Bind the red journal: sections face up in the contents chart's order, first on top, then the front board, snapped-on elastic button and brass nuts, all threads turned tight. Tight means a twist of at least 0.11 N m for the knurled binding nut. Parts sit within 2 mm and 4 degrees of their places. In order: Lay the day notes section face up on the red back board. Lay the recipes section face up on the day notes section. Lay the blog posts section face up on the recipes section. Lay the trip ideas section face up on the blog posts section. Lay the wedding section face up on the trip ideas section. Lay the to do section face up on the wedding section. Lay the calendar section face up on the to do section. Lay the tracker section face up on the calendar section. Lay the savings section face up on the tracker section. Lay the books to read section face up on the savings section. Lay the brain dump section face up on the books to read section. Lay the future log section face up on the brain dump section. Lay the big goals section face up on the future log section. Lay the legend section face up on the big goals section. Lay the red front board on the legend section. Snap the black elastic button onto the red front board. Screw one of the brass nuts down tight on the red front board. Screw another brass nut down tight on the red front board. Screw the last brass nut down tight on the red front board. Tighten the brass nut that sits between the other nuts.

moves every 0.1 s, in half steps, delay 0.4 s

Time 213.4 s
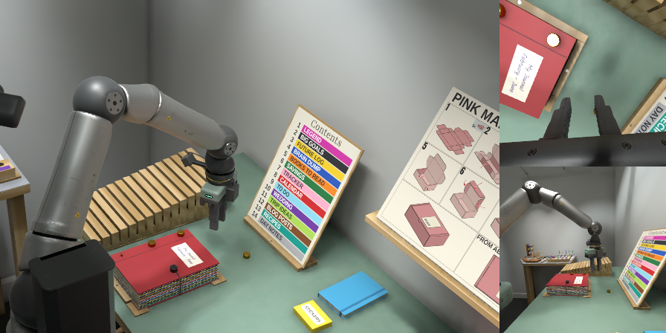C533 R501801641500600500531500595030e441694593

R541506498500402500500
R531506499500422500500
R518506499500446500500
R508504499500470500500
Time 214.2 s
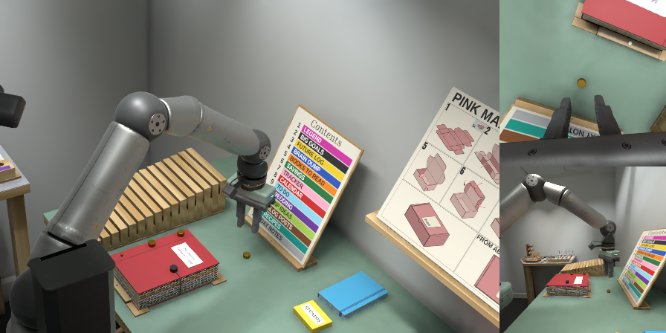C533 R519803640500600500413500549030e461699587

R500556500
R500576500
R500578500
R500566500
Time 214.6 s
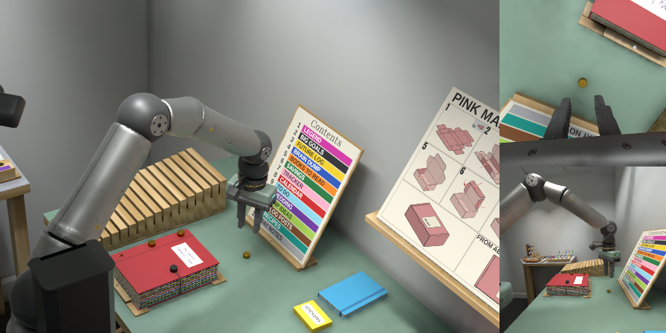C533 R519803640500600500410500545030e462699587

R500546500
R500522500
R500506500
hold
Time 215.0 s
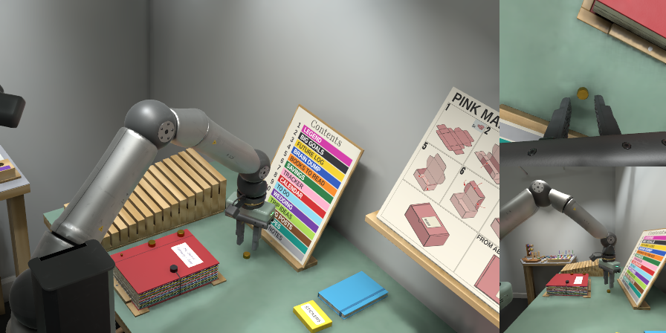C533 R519820640500600500411500545030e466707592

hold
R500500500500500500480
hold
hold
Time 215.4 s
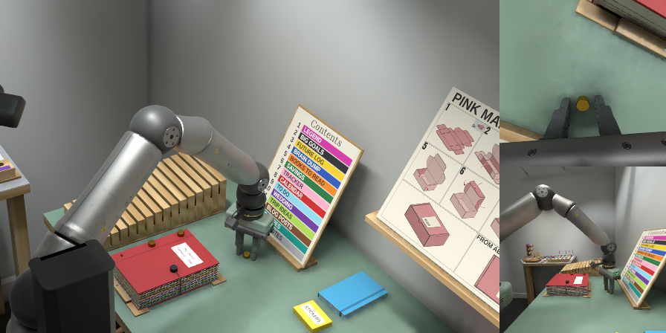C533 R519824640500600500411500545030e467709593

hold
R500494500500498500500
R500472500500488500493
R498446500500474500500
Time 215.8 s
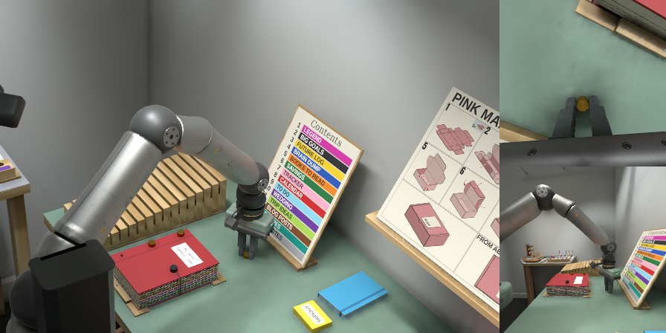C533 R519824640500600500411500545017e467708593

R490426497500446500500
R481420493500422500500
R463432488500408500500
R448454486500404500500
R434470482498402500500
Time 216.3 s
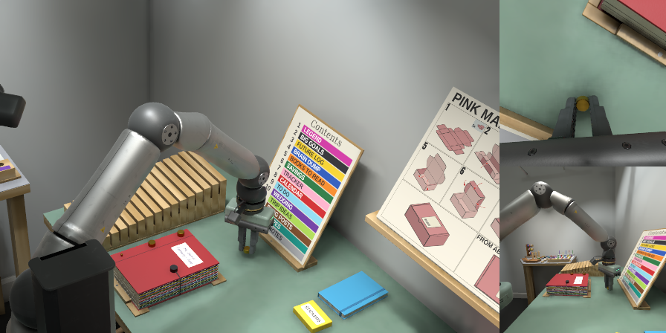C533 R519818640500600500407500536017e466705591

R424478478498402500500
R418484479500404502500
R415490477500406502500
R413494476500406500500e480470458
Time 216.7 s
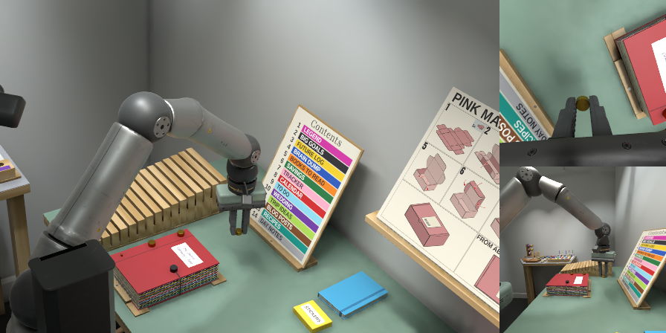C533 R511803638500600501405500470017e462694581

R413496474500406500500
R413498474500408502500
R411498476500408502500
R413500476500406500500
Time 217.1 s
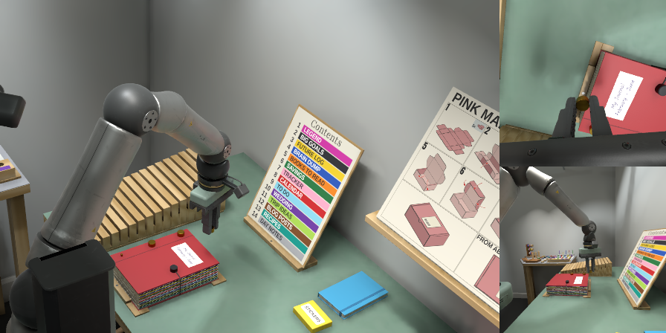C533 R491800632500600500459500409017e456684569

R415502477500406500500
R417502477500406502500
R419504477500406502500
R424508478500408500500
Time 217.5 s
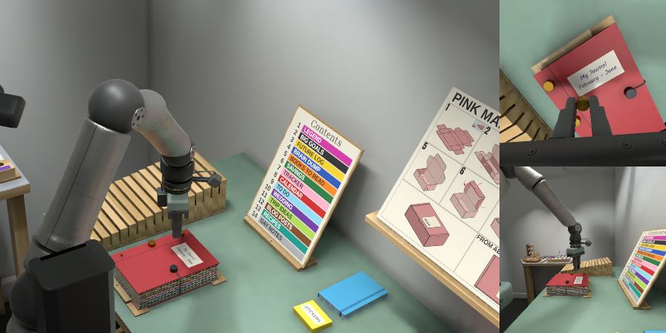C533 R474799627500600500521500402017e452680564

R436508482500414500500
R457508489500436500500e511502496
R481508495500460500500e525506498
R494506497500480502500
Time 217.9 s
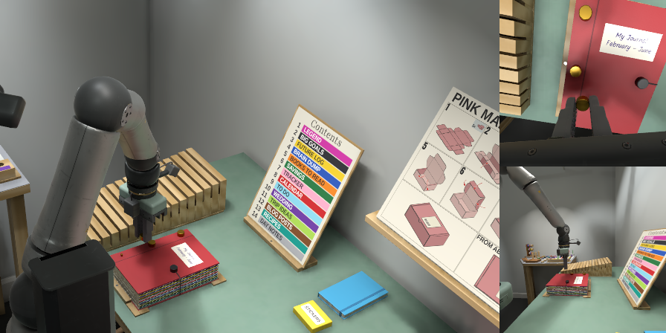C533 R455800622500600500581500441017e447677559

R498502500
hold
hold
hold
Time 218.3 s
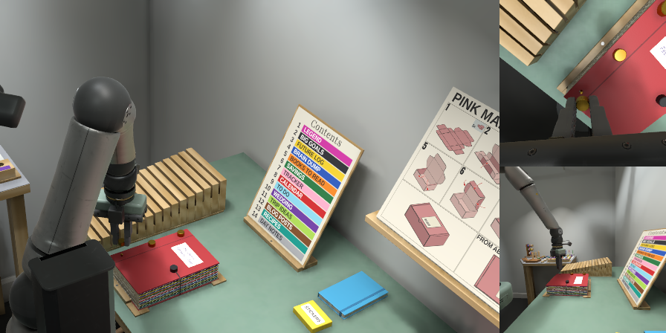C533 R445802619500600500599500489017e449677558

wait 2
R500522500e518512515
R498542500e534522530
R500540502e528520529
R500526500e513514518
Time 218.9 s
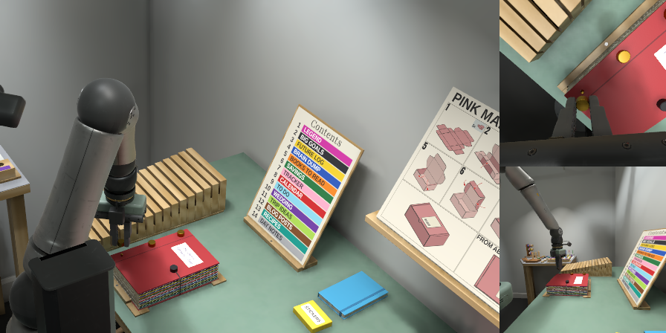C533 R445802620500600500600500490017e449677558

R498512500
R500504500
hold
R500502500
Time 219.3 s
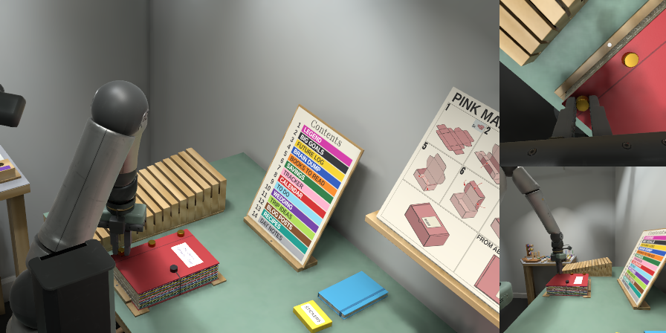C533 R445809620500600500600500490017e454680563

R500502500500508500500
R500502500500546500500
R500502500500588500500
R500502500500608500500
R500502500500612500500
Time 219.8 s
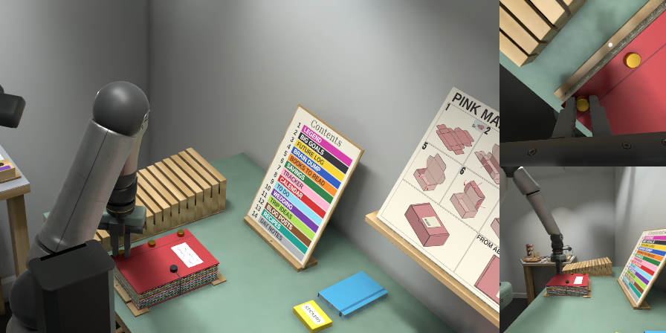C533 R445810620500600500599500488017e454681564

R500502500498612500500
R500502500498612500500
R500502500500612500500
R500502500500612500500
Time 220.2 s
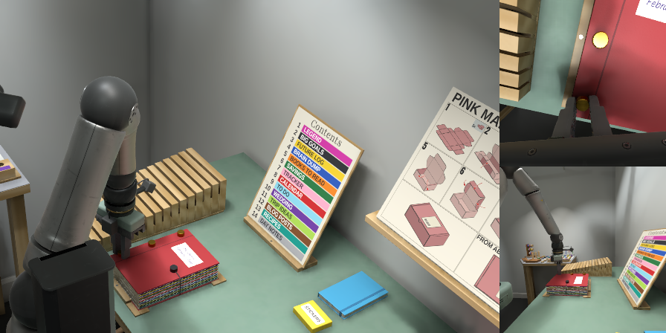C533 R445810620500600500565501424017e447679565

R500502500500612500500
R500502500500612500500
R500502500498612500500
R500502500498612500500
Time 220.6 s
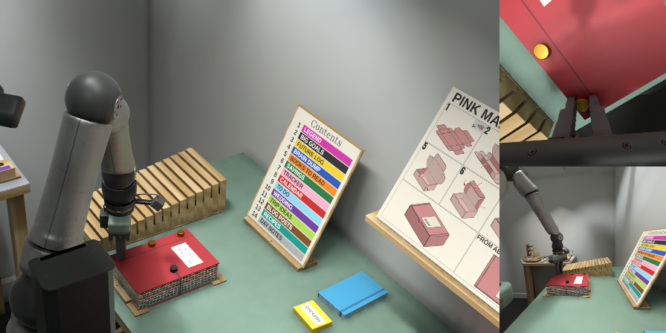C533 R445810620500600500495500400017e442678567

R500502500500612500500
R500502500500612500500
R500502500500612500500
R500502500500612500500
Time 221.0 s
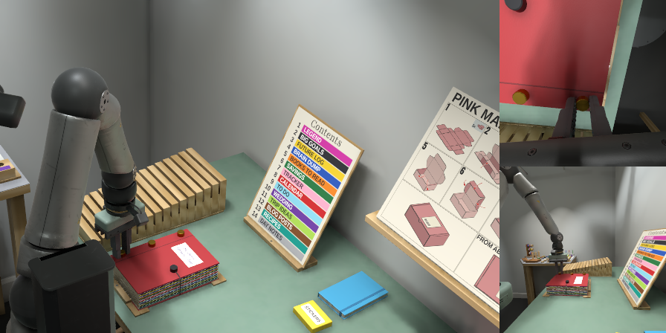C533 R445810620500600500422500438017e436677568

R500502500500612500500
R500502500500612500500e483500505
R500502498500612500500
R500500498500612500500
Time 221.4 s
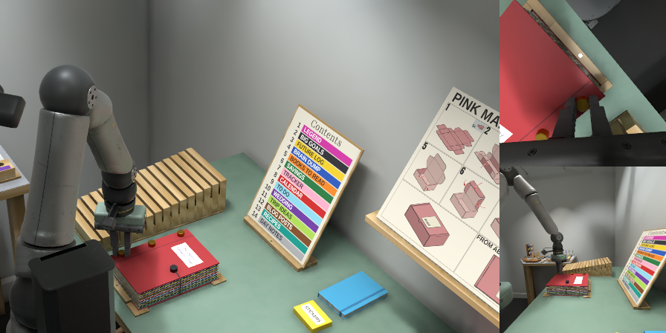C533 R445810620500600500402500518017e430677570

R500500500500612500500
R500500500500612500500
R500500500500610500500
R500500500500610500500
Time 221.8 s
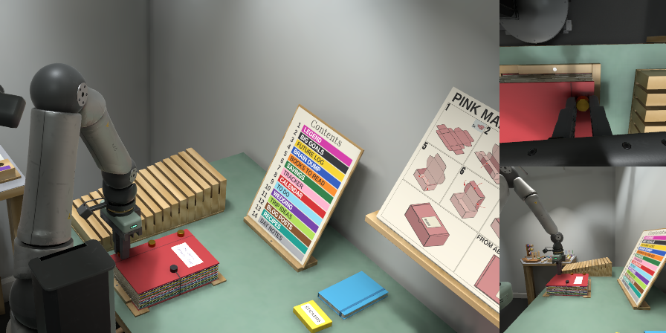C533 R445810620500600500448500586017e426677571

R498500500500610500500
R498500500500610500500
R498500500500610500500
R498500500500610500500
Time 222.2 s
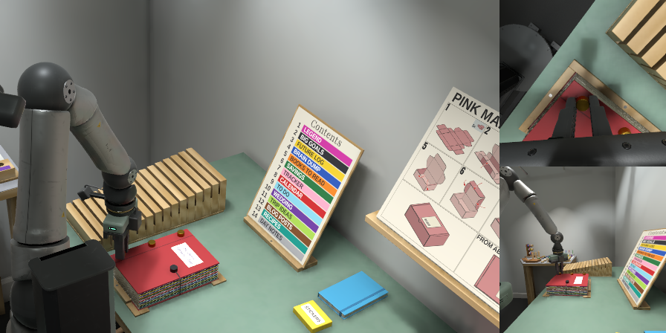C533 R445810620500600500531500595017e420678573

R498500500500610500500
R498500500500610500500e468510511
R498500500500610500500
R498500500500602500500e451520517
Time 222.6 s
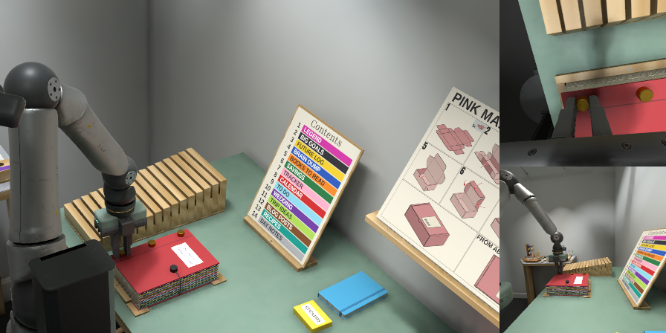C533 R445810620500600500592500539017e413679575

R500500500500562500500
R500500500498520500500
hold
R500500500500500500500
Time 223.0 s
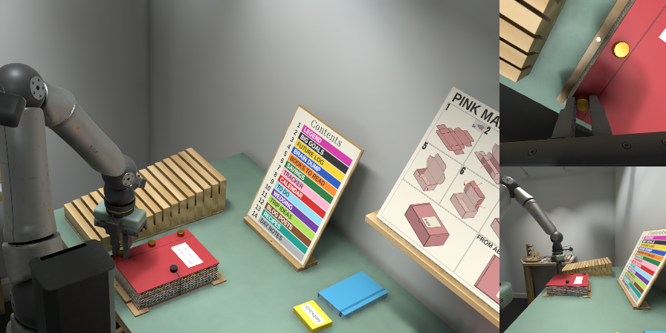C533 R445810620500600500591500458017e406681577

hold
R500500500500500500510
R500500500500496500509
R500500500500484500500
R500500500500448500500
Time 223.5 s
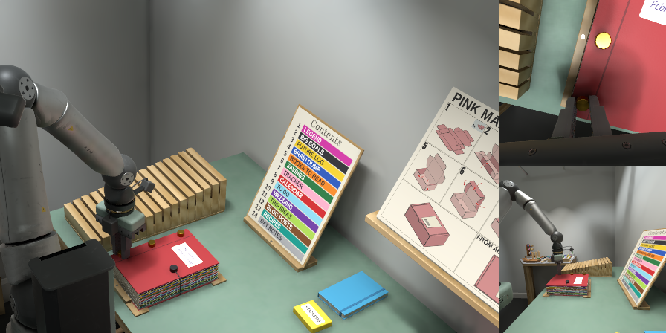C533 R445810620500600500581500442017e401684579

R500500500500410500500
R500500500500394500500
R500500500500390500500
R500500500500390500500
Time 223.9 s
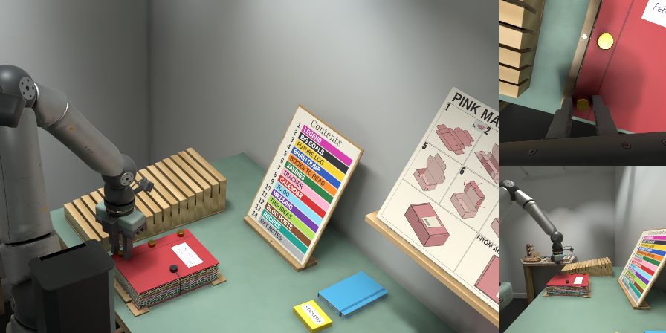C533 R445810620500600500584500446026e401683579

R500500500500392500500
R500500500500390502500
R500500500500390502500
R500500500500392500500
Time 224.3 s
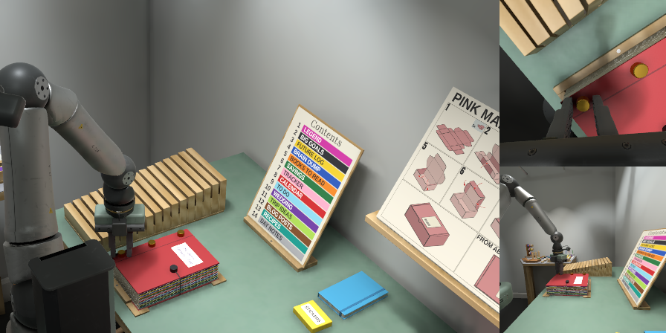C533 R445810620500600500598500519026e409681577

R500500500500390500500
R500500500500390500500
R500500500500392500500
R500500498500390500500
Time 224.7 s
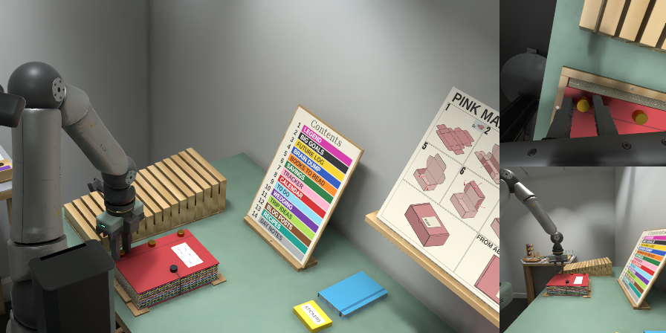C533 R445810620500600500551500586026e416679574

R500500500500390500500
R500500500500392500500
R500500500500392500500
R500500500500390500500
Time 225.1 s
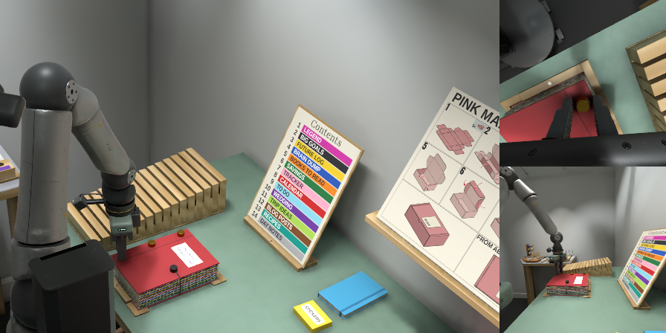C533 R444810620500600500469500595026e422678573

R500500500498390500500
R500500500498390500500
R500500500500390502500
R500500500500392500500
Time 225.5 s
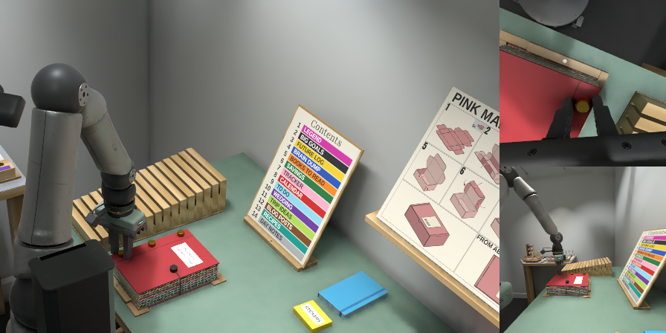C533 R445810620500600500408500540026e427677571

R500500500500392500500
R500500500500390500500
R502500500500390500500
R500500500500390500500
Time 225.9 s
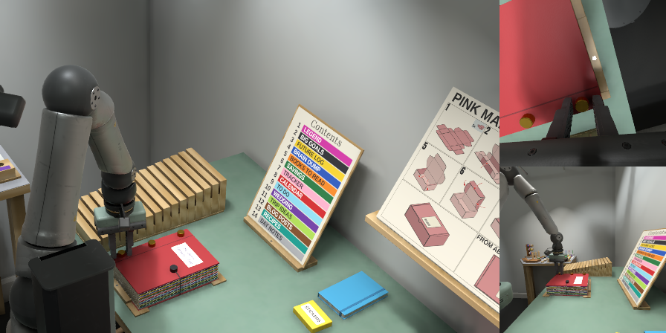C533 R445810620500600500410500457026e433677569

R500500500500390500500
R500500500500390500500e534504491
R498500500500392500500
R500500500500392500500
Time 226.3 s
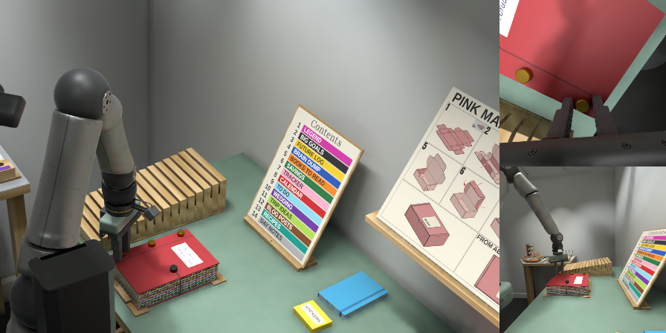C533 R445810620500600500471500404026e438677568

R500500500500390500500
R500500500500390502500
R500500500500398502500
R500500500500438500500e528508492
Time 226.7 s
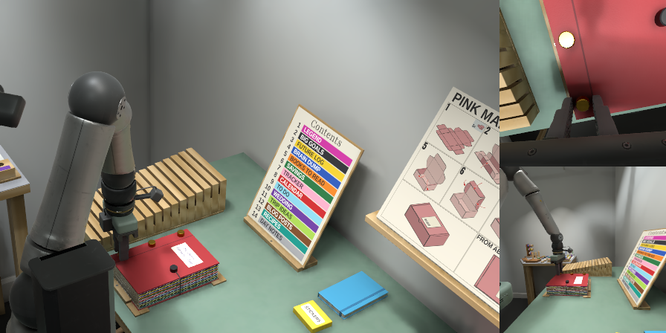C533 R445810620500600500553500415026e444678566

R500500500500480500500
hold
hold
R500500500500504500484
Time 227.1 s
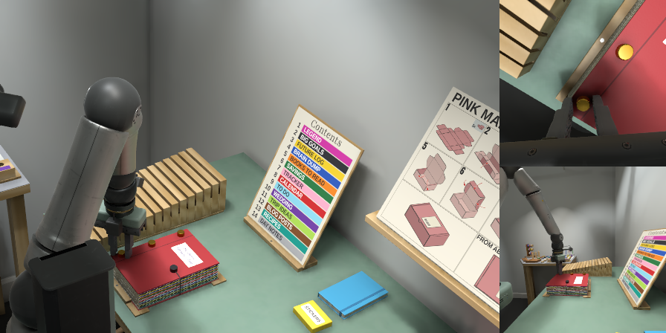C533 R445810620500600500599500487026e453680564

R500500500500516500500
R500500500500552500500
R500500500500590500500
R500500500500606500493
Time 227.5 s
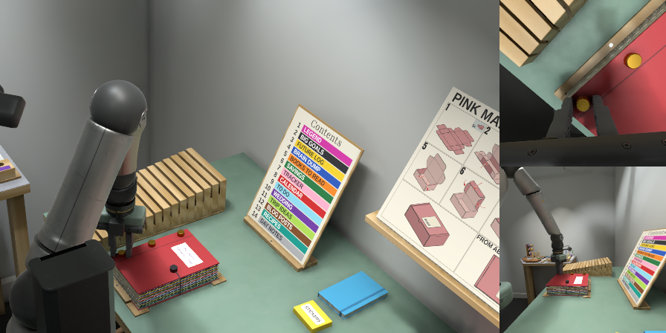C533 R445810620500600500599500490023e453681564

R500500500500610500500
R500500500500610500500
R500500500500610500500
R500500498500610500500
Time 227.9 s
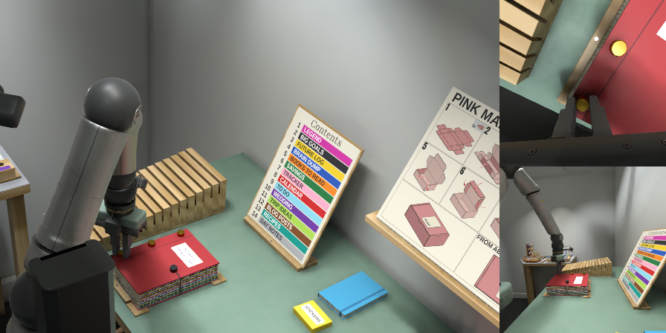C533 R445810620500600500588500453017e450680565

R500500498500610500500
R500500498498610500500
R500500498498608500500
R500500498498608500500
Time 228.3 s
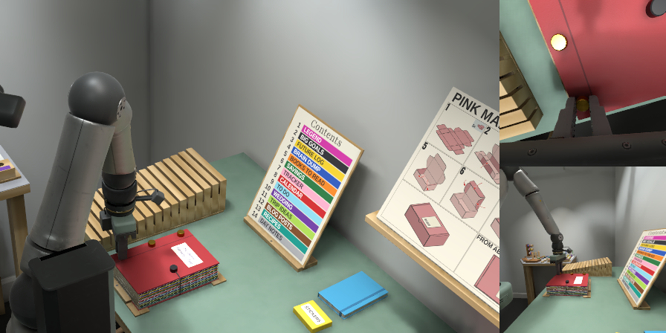C533 R445810620499600500523500403017e443678567

R500500498498610500500
R500500498500610500500
R500500498500610500500
R498500498498610500500
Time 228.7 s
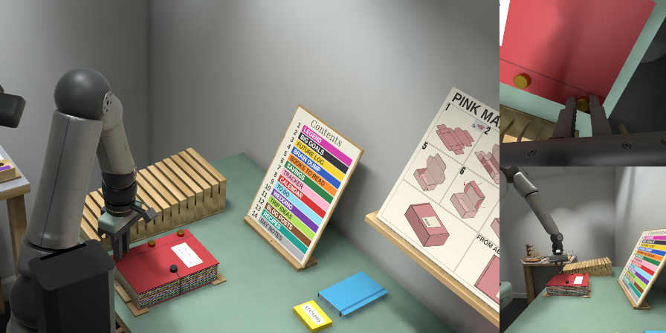C533 R445810620500600500443500418017e437677568

R498500498498608500500
R498500498500608500500
R498500498500610500500
R498500498500610502500
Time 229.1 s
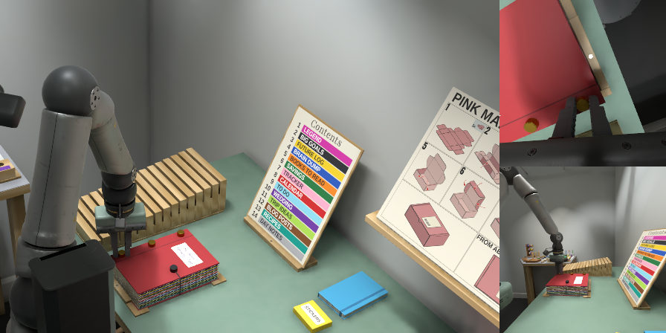C533 R445810620500600501401500489017e431677570

R498500498500610502500
R498500498500610502500e483502507
R498502498500610500500
R498502500500608500500
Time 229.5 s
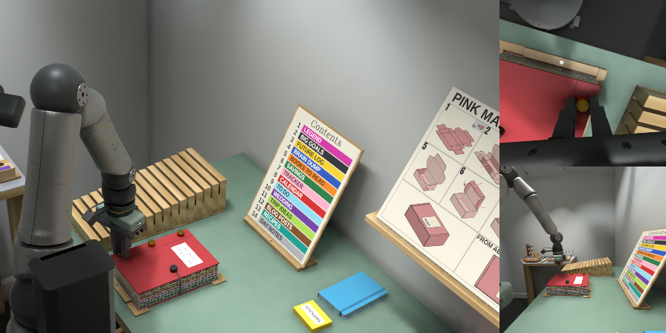C533 R445810620501600501426500567017e425677571

R498502500500608500500
R498502500500610502500
R498500500500610502500
R498502500500610500500
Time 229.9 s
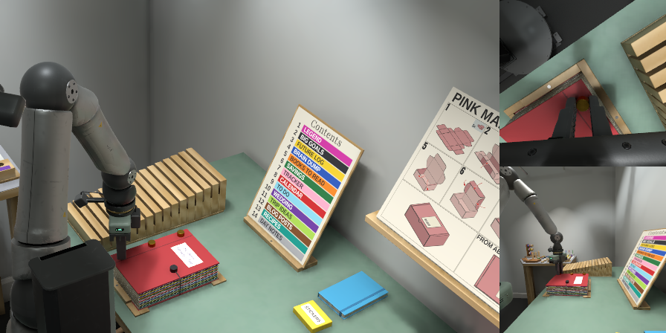C533 R445810620500600500501500600017e420678573

R498502500498610500500
R498502500500608500500e470510510
R500502500500608500500
R500502500500610500500
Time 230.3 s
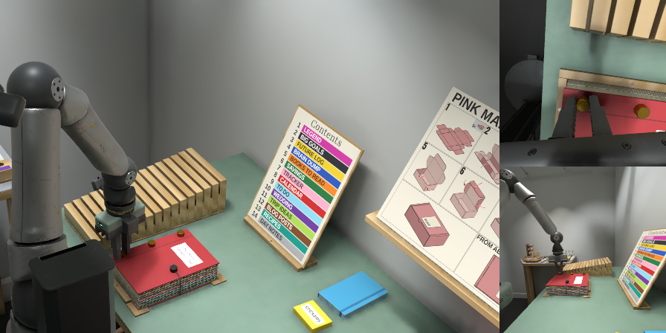C533 R445810620500600500575500566017e414679575

R500502500500602500500
R500500500500562500500
R500500500500520500500e483508505
hold
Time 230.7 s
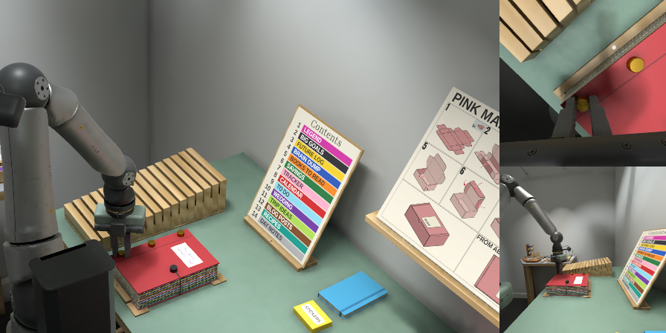C533 R445810620500600500599500487017e407681577

hold
R500500500500496500510
R500500500500486500509
R500500500500448500500
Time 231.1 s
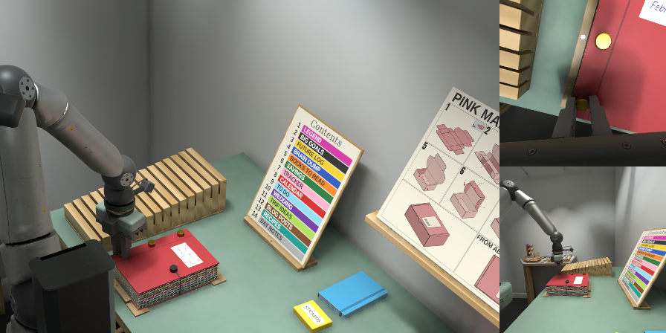C533 R445810620500600500581500442017e400684579

R500502500500410500500
R500500500500392500500
R500500500500390500500
R500500498500390500500
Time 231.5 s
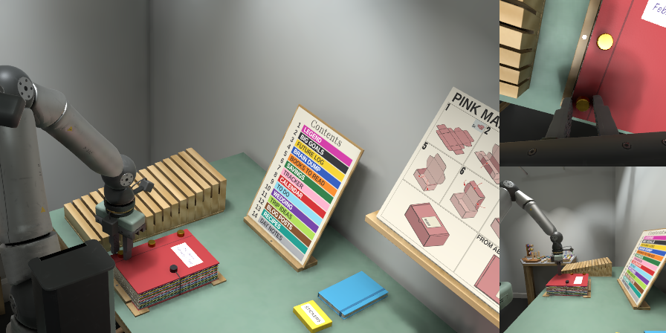C533 R445810620500600500584500446026e400684579

R500500500500390500500
R500498500500390500500
R500500500500392500500
R500500500500392500500
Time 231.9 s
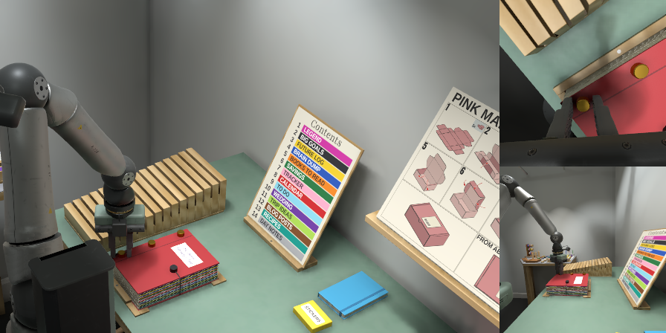C533 R445810620500600500598500519026e408681577

R500500500500390500500
R500500500500390500500
R500500500500390500500
R500500500500390500500
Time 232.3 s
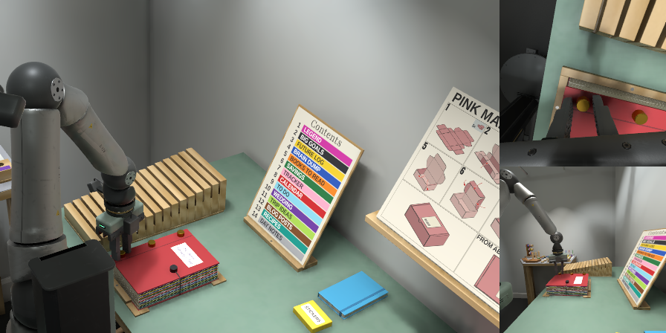C533 R445810620500600500551500586026e415679574

R500500500500392500500
R500500500498392500500
R500500500498390500500
R500500500500390500500
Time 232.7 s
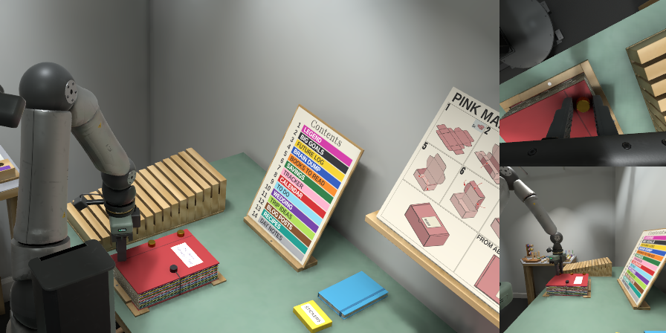C533 R445810620500600500469500595026e422678573

R500500500500392500500
R500500500500392500500e532500491
R500500500500390500500
R500500498500390500500
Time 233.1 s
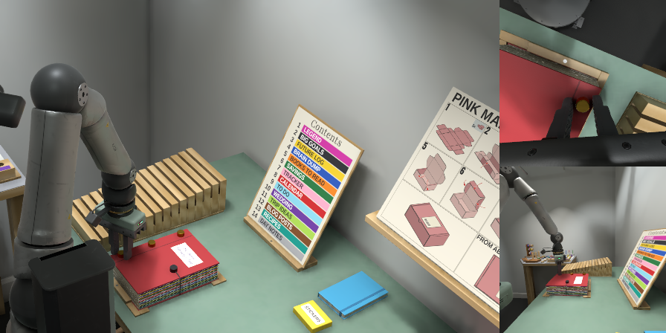C533 R445810620500600500408500540026e427677571

R498500500500390500500
R500500500500392500500
R500500500500390500500
R500500500500390500500
